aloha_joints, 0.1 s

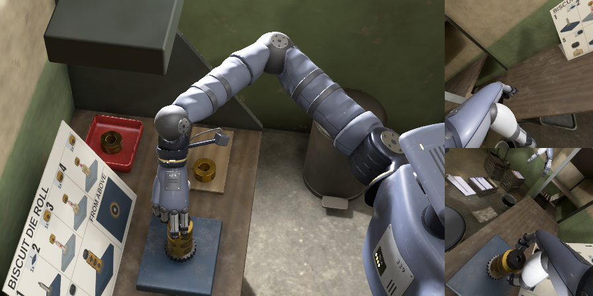R joints 115 63 -108 100 127 -65 -47, 497 -243 169, 0 -1 -100, 22 97 -1, 54, tips 15 12 124, 24 81 126, 6 81 125, -10 41 66, -22 39 59. L joints 98 60 -63 118 78 -97 54, 488 250 272, 0 0 -100, -100 0 0, 96, tips 15 12 123, 21 -106 124, 4 -106 125, -13 -107 122, -28 -104 102. Torso joints 528. Base. Camera 654 611 1520, -17 -59 -79, -97 24 3
[1.704, 1.051, -1.107, 2.063, 1.357, -1.694, 0.940, 1.00, 0.015, 0.012, 0.123, 0.021, -0.106, 0.124, 0.004, -0.106, 0.125, -0.013, -0.107, 0.122, -0.028, -0.104, 0.102, 1.999, 1.098, -1.893, 1.745, 2.220, -1.132, -0.824, 0.56, 0.015, 0.012, 0.124, 0.024, 0.081, 0.126, 0.006, 0.081, 0.125, -0.010, 0.041, 0.066, -0.022, 0.039, 0.059, 0.528, 0.000, 0.000, 0.000]

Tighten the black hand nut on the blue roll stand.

[1.705, 1.052, -1.107, 2.061, 1.358, -1.694, 0.939, 1.00, 0.015, 0.012, 0.123, 0.021, -0.106, 0.124, 0.004, -0.106, 0.125, -0.013, -0.107, 0.122, -0.028, -0.104, 0.102, 1.916, 0.958, -1.836, 1.534, 2.382, -1.420, -1.324, 0.56, 0.015, 0.012, 0.124, 0.024, 0.081, 0.126, 0.006, 0.081, 0.125, -0.010, 0.040, 0.065, -0.021, 0.039, 0.059, 0.527, 0.000, 0.000, 0.000]
